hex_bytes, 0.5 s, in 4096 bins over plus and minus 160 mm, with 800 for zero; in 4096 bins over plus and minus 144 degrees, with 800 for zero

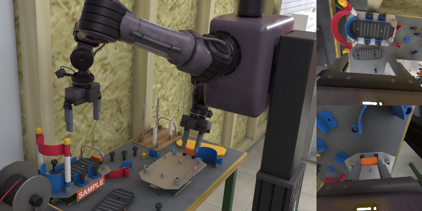R 159 663 1363, -19 94 -29, 84 0 -54, 43. L -210 481 1138, 0 100 0, 54 0 84, 110. Base. Camera 760, 2 34 94, 100 -5 0

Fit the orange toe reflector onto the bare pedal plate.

81F804845800800800B257FC8007FE800800800000800800800
